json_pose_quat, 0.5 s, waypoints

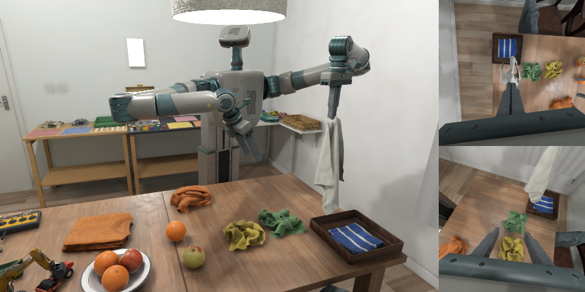R 453 -197 345, 4 50 -87, 100 -8 0, 70. L 561 115 491, 1 0 -100, -3 -100 0, 2. Base. Camera 1229 -830 712, -81 50 -32, 53 85 0
{"right": {"position": [0.453, -0.197, 0.345], "rotation": [0.175, -0.709, -0.656, -0.191], "gripper": 0.070}, "left": {"position": [0.561, 0.115, 0.491], "rotation": [0.000, 1.000, -0.015, 0.005], "gripper": 0.002}, "base": [0.000, 0.000, 0.000]}

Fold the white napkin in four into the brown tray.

{"left": {"position": [0.529, 0.113, 0.491], "rotation": [0.001, 1.000, -0.005, 0.002], "gripper": 0.000}}
